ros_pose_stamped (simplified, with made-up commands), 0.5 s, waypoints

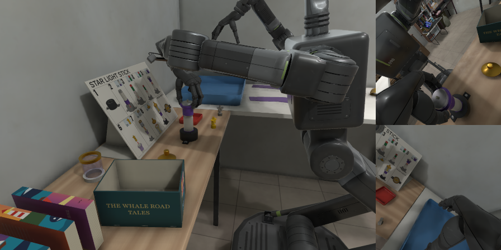R 375 -404 334, 0 0 -100, 100 0 0, 96, tips 15 -12 123, 21 106 124, 4 106 125, -13 107 122, -28 104 102. L 449 10 145, 0 0 -100, 92 -39 0, 52, tips 15 -12 124, 24 -79 125, 6 -79 125, -10 -43 56, -22 -42 51. Base. Camera 198 812 415, 28 -88 -39, -96 -29 -3
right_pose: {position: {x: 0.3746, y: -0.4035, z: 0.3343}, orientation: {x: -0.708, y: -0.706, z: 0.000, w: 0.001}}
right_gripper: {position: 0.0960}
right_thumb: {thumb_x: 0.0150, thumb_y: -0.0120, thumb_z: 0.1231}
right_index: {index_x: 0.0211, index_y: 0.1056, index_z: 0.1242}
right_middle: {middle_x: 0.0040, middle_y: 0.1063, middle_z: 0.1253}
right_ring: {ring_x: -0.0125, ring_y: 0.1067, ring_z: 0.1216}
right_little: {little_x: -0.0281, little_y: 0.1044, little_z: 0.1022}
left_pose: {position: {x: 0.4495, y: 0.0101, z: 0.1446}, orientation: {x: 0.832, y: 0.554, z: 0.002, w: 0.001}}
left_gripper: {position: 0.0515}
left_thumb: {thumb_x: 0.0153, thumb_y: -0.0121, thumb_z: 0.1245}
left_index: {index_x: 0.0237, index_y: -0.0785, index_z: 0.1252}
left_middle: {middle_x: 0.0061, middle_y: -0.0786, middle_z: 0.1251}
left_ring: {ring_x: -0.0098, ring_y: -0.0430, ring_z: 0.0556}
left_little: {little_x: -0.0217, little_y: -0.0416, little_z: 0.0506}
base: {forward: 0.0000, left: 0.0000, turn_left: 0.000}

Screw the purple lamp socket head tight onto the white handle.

right_pose: {position: {x: 0.3752, y: -0.4028, z: 0.3339}, orientation: {x: -0.708, y: -0.707, z: 0.001, w: 0.001}}
left_pose: {position: {x: 0.4498, y: 0.0115, z: 0.1431}, orientation: {x: 0.853, y: 0.522, z: 0.001, w: 0.000}}
left_gripper: {position: 0.0583}
left_thumb: {thumb_x: 0.0152, thumb_y: -0.0081, thumb_z: 0.1245}
left_index: {index_x: 0.0238, index_y: -0.0814, index_z: 0.1252}
left_middle: {middle_x: 0.0060, middle_y: -0.0813, middle_z: 0.1252}
left_ring: {ring_x: -0.0100, ring_y: -0.0428, ring_z: 0.0556}
left_little: {little_x: -0.0214, little_y: -0.0416, little_z: 0.0506}
base: {forward: 0.0000, left: -0.0001, turn_left: 0.000}
